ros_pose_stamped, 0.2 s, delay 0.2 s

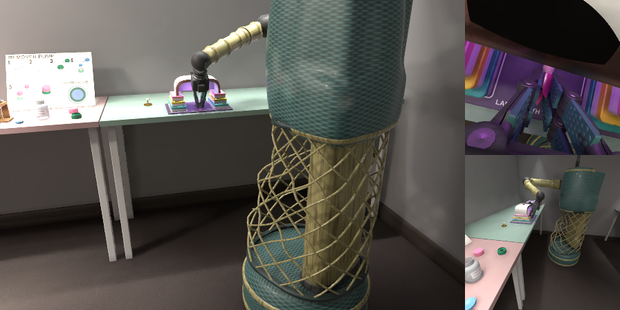R 623 106 842, 38 -20 -91, -44 -90 1, 13. Base. Camera -824 1096 1233, 72 -59 -36, -64 -77 -1
pose: {position: {x: 0.6234, y: 0.1061, z: 0.8418}, orientation: {x: 0.951, y: -0.221, z: 0.211, w: 0.054}}
gripper: {position: 0.0131}
base: {forward: 0.0000, left: 0.0000, turn_left: 0.000}

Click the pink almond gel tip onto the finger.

pose: {position: {x: 0.6236, y: 0.1059, z: 0.8446}, orientation: {x: 0.951, y: -0.220, z: 0.210, w: 0.054}}
gripper: {position: 0.0128}
base: {forward: 0.0001, left: 0.0000, turn_left: 0.000}
